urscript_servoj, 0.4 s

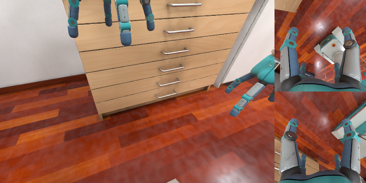R joints -6 89 -7 143 64 -71 -35, 262 -390 424, -7 0 -100, 0 100 0, 126, tips 0 -73 123, 72 0 123, 0 72 123, -72 0 123. L joints 112 17 -68 93 -91 97 10, 412 -77 597, -1 0 -100, 0 -100 0, 126, tips 0 73 123, 73 0 123, 0 -73 123, -73 0 123. Torso joints 59. Camera 164 -29 648, 72 -27 -64, -34 -94 0
servoj([-0.1105, 1.5616, -0.1296, 2.4908, 1.1127, -1.2396, -0.6095]) # right
rq_move(0) # right
set_thumb([0.000, -0.073, 0.123]) # right
set_index([0.072, 0.000, 0.123]) # right
set_middle([0.000, 0.072, 0.123]) # right
set_ring([-0.072, 0.000, 0.123]) # right
servoj([1.9471, 0.2929, -1.1815, 1.6282, -1.5907, 1.6864, 0.1710]) # left
rq_move(0) # left
set_thumb([0.000, 0.073, 0.123]) # left
set_index([0.073, 0.000, 0.123]) # left
set_middle([0.000, -0.073, 0.123]) # left
set_ring([-0.073, 0.000, 0.123]) # left
set_torso([0.059])

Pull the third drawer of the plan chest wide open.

servoj([-0.1850, 1.6015, -0.0240, 2.5155, 1.1451, -1.2188, -0.5993]) # right
servoj([2.0410, 0.3117, -1.1660, 1.6738, -1.5624, 1.7102, 0.2265]) # left
set_torso([0.017])
